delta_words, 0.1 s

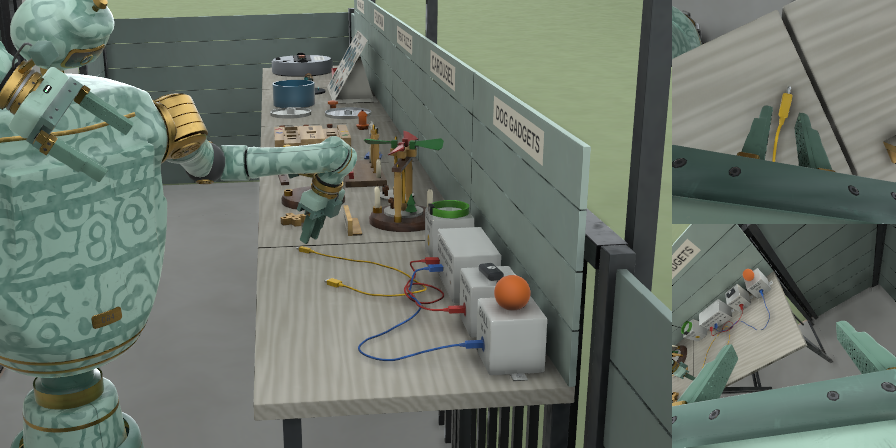R -310 271 1203, 78 61 11, -11 31 -94, 110. L -75 668 1996, -31 93 21, 56 0 83, 27. Camera 712, -1 31 95, 100 2 0

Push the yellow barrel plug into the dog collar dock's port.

R tipaway 0 L down 5 away 1
